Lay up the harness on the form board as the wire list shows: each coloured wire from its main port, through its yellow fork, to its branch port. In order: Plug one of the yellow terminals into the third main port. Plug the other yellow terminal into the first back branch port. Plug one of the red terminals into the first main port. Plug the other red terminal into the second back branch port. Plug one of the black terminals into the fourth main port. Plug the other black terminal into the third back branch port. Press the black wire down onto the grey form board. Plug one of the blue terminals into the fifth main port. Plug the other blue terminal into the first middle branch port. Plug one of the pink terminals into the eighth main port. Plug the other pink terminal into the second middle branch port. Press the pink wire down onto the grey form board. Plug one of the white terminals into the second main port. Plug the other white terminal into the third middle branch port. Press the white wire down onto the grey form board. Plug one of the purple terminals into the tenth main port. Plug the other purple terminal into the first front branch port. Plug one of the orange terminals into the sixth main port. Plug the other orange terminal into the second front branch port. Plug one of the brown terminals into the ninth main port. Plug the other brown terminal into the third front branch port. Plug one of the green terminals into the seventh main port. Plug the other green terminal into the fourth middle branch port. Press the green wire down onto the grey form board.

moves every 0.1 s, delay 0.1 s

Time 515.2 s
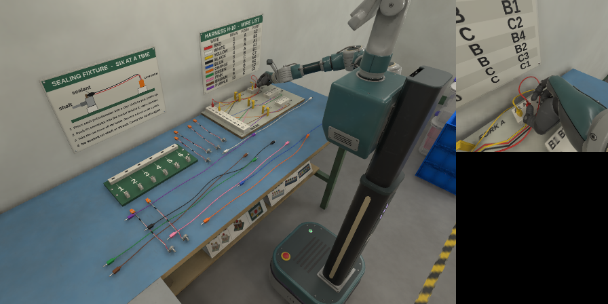C541 R546688614431571515517497598007t520532606i518561607m507545562r490543556l478542551e648627555

R502494498t498500500r500498507l500499503
Ri500501500m500500506l501498505
Rm500500506r500500504
Rm500499505r500500502l500500503
R501491498t500499500m499500502r500500502l501500502
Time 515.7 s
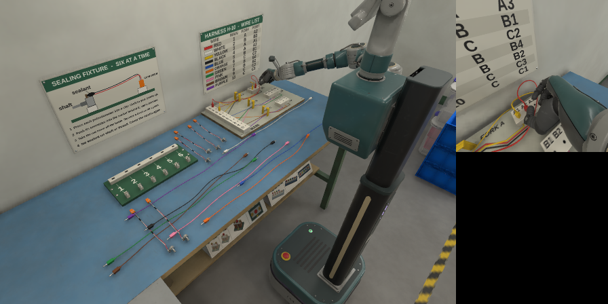C541 R547686613431571514517497598007t518532606i518563607m507544572r490541564l478539557e648626555

R502476497m499500501
R500460491t500498500i500501500m500500501l501500501
R497449481501499498500r500500501l500500501
R488456467500497496500e502479501
R477475452500495493500e487484503
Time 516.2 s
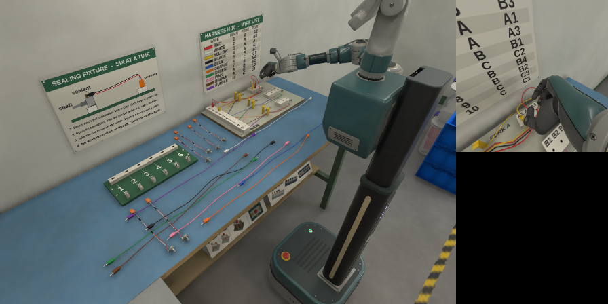C541 R546670609432572514516496599009t518530606i518564607m506544574r490541566l479539559e652618555

R469493443500494491500e475491504
R466501440500494491500e469494504
R467500440499494491500
R468501439499494491500
R467500439499493491500e457496499
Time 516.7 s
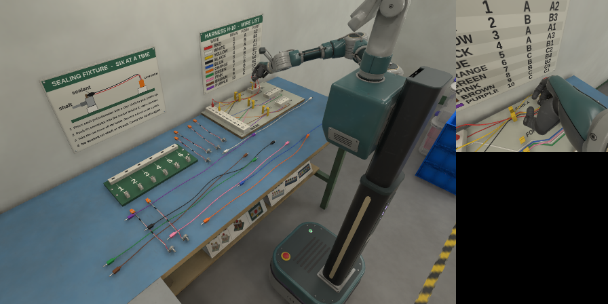C541 R531668581442581507506496600009t518530606i518564607m506544574r490541566l478539559e636615557

R467501440500493491500e453496497
R467501440500494491500
R467502440500494492500
R467502440499494492500
R467501439499494491500
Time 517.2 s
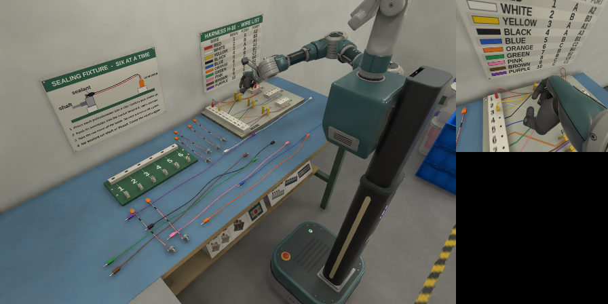C541 R514668551454589501494496600009t518530606i518564607m506544574r490541566l478539559e611614553

R467501439499494491500
R467501439500494491500
R470501443500494492500
R473501449500495493500
R480500463500496495500
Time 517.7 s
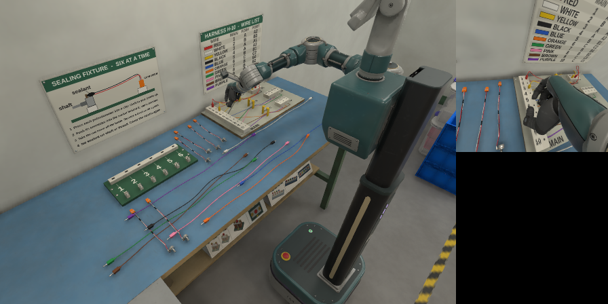C541 R498669522469595495484499599009t518530606i518564607m506544574r490541566l478539559e586615540

R490500481
hold
hold
hold
hold
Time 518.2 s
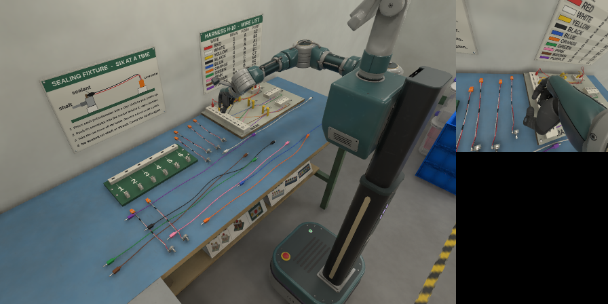C541 R494670515472596495481500598009t518530606i518564607m506544574r490541566l478539559e582615537

hold
B501502503
B501506512
B501514527
B502521542
B502528554
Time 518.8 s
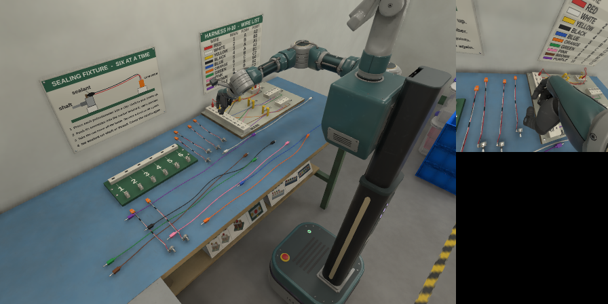C541 R488670508472596493477500597009t518530606i518564607m506544574r490541566l478539559e571616532

B503533564
B502538572
B502541578
B502542581
B502541581
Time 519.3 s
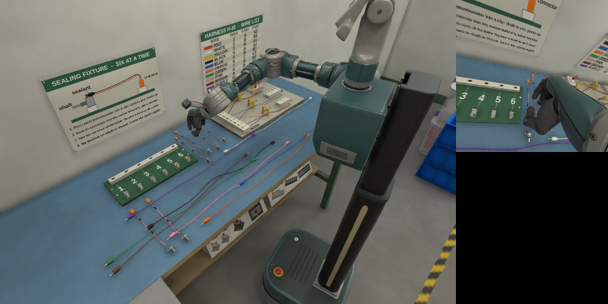C541 R460670463475596487454500589009t518530606i518564607m506544574r490541566l478539559e534615505

B502539578
B502537572
B502533563
B502527553
B501520541
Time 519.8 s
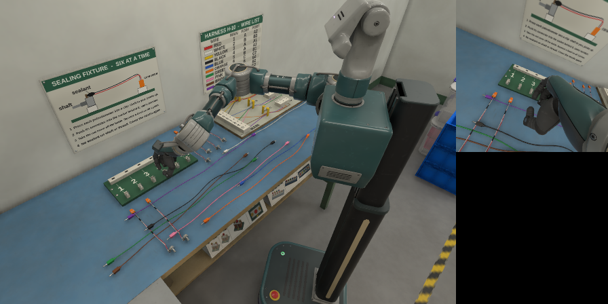C541 R444670409479596481433500574009t518530606i518564607m506544574r490541566l478539559e506615471

B501513527
B501506512
hold
hold
hold
